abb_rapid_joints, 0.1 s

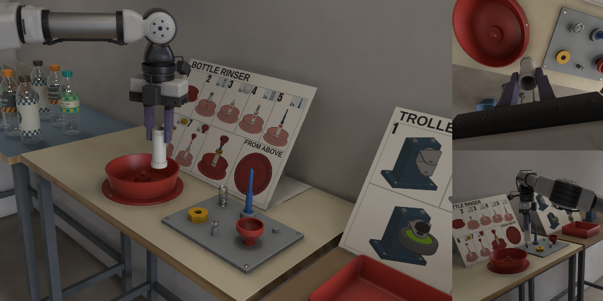R joints -88 108 85 101 71 91 -61, 643 290 968, 0 0 -100, 74 -67 0, 29. Torso joints 577. Base. Camera 372 -564 1287, 42 83 -36, 90 -43 5
MoveAbsJ [-88.4,108.2,85.2,100.6,71.0,91.0,-60.7], vmax, fine, tool0;
g_MoveTo 28.6;
Set_torso [577.2];
Set_base [0.0,0.0,0.0];

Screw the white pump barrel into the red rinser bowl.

MoveAbsJ [-89.7,107.3,87.9,94.1,72.4,90.7,-61.4], vmax, fine, tool0;
g_MoveTo 18.1;
